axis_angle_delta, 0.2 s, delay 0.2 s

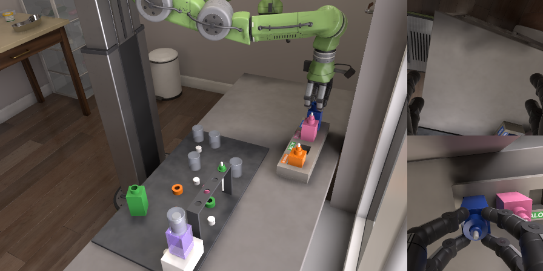R 647 -101 876, 0 -1 -100, -22 -97 1, 14, tips 19 -14 147, 18 15 146, -18 15 146, -18 -14 147. L 427 233 944, 3 -17 -99, 99 17 0, 126, tips 18 74 147, 18 -74 147, -18 -74 147, -18 74 147. Base. Camera 662 -1070 1453, -31 74 -59, 94 34 -6

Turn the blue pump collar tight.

right position: 0.0 0.0 0.0; rotation: 0.00 0.00 1.00 8.4; gripper: 0.4; thumb: 0.0 0.4 0.0; index: 0.0 -0.5 0.0; middle: 0.0 -0.5 0.0; ring: 0.0 0.5 -0.1
left position: 0.0 0.0 0.0
base: 0.0 0.0 0.0
